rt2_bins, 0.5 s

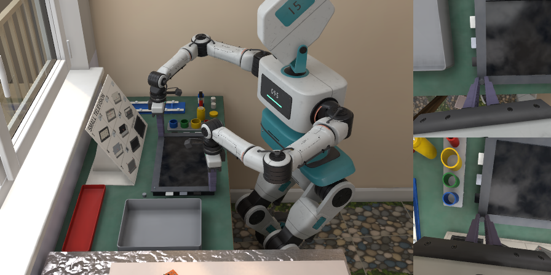R 468 -372 783, 0 0 -100, 46 89 0, 15. L 423 42 782, 0 0 -100, -31 -95 0, 15. Base. Camera 1008 1239 1949, -35 -74 -58, -90 43 -1

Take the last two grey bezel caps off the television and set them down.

0 128 128 137 128 128 128 255 128 128 137 128 128 128 255 128 128 128
